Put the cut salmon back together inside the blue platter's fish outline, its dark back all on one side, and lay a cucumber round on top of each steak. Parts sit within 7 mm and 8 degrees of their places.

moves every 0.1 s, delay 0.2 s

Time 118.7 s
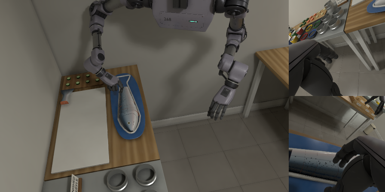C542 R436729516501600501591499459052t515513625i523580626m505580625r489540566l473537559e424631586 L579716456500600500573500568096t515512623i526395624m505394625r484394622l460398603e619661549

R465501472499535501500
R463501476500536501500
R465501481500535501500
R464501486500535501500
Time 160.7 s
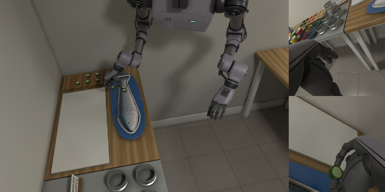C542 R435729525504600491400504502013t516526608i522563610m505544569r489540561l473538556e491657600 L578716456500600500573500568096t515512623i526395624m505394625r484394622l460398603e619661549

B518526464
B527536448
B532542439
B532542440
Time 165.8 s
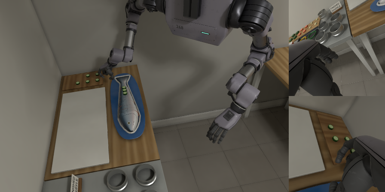C542 R419729555499600494421503561024t515519608i523573610m505543574r489540566l473537559e470627596 L573716421500600500588500547096t515512623i526395624m505394625r484394622l460398603e636661499

R457499539502514499500
R457500538503514500500
R458500537503513500500
R459500537502513499500
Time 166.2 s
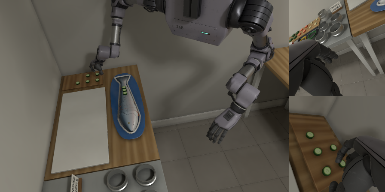C542 R400729571499600496434502575024t515519608i523573610m505543574r489540566l473537559e458620591 L573716421500600500588500547096t515512623i526395624m505394625r484394622l460398603e636661499

R463500533502511499500
R471501526502509499500
R484502516501506500500
R492502508
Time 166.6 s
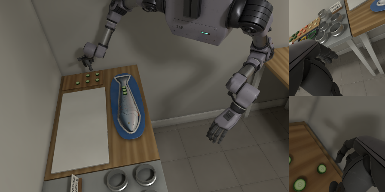C542 R383729586500600499448501586024t515519608i523573610m505543574r489540566l473537559e458630586 L573716421500600500588500547096t515512623i526395624m505394625r484394622l460398603e636661500

R498501503501501500500
hold
hold
hold
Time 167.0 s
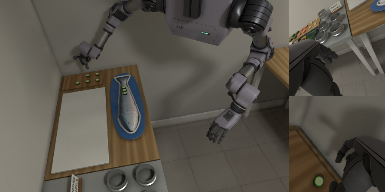C542 R380729589501600499452501588024t515519608i523573610m505543574r489540566l473537559e458633585 L573716421500600500588500547096t515512623i526395624m505394625r484394622l460398603e636661500

R500506500
R500513500
R500525500
R500534501500499501500
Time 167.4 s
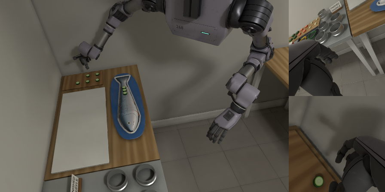C542 R380731589501600500452501588024t515519608i523573610m505543574r489540566l473537559e459637583 L573716421500600500588500547096t515512623i526395624m505394625r484394622l460398603e636661500

R500539500
R500538500t500502500i500498499
R500530499t500506500i499495499
R501518499501499501500t500505500
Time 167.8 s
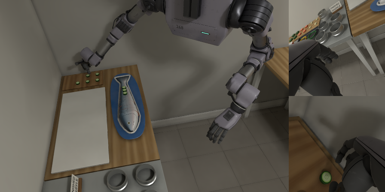C542 R380745590500600499452501588024t515519608i523573610m505543574r489540566l473537559e462654569 L573716421500600500588500547096t515512623i526395624m505394625r484394622l460398603e636661500

R500508501i500495500
Ri500496500
R500501500t500501501i500496501
Rt500502500i500496500
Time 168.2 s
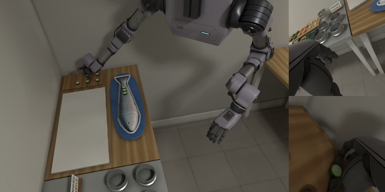C542 R380751589500600500451500587016t515525608i523567609m505543574r489540566l473537559e462658563 L573716421500600500588500547096t515512623i526395624m505394625r484394622l460398603e636661500

Rt500501500i500498500
Ri500499499m500500499r500500499
Rm500500497r500500497l500500498
R501500500t501502500i500497500
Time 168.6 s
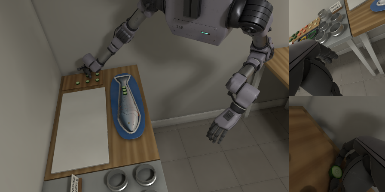C542 R380751589499600500451500587014t515525608i522564609m505543574r489540566l473537559e462658563 L573716421500600500588500547096t515512623i526395624m505394625r484394622l460398603e636661500

R501496500i500497500m500500497r500500497l500500497
R500486501t500502500m500500497r500501498
R499474501
R498463502t500503499i500497499r500501499l500501499
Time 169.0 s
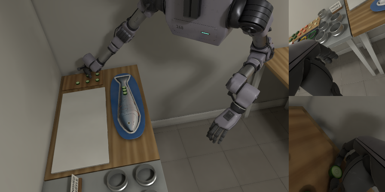C542 R380747589499600500451500587013t515526608i522563610m505544569r489541562l473537556e463656567 L573716421500600500588500547096t515512623i526395624m505394625r484394622l460398603e636661499

R500458500
R505463494500498499500
R512472487499495499500
R523485477499491500500
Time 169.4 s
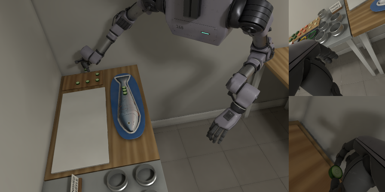C542 R380733589499600501450499587012t515526608i522563610m505543569r488541561l473538555e461639583 L573716421500600500588500547096t515512623i526395624m505394625r484394622l460398603e636661499

R532494469499487500500
R539499462498485500500
R540500460498484500500
R541500459498483500500
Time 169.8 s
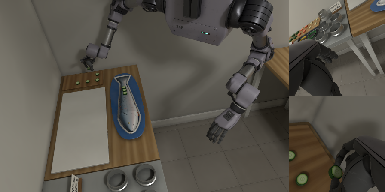C542 R393729577498600499436499577012t515526608i522563610m505543569r488541561l473538555e459623590 L573716421500600500588500547096t515512623i526395624m505394625r484394622l460398603e636661499

R542501458498483500500
R541500459498484500500
R541500458497483500500
R540500459497483500500
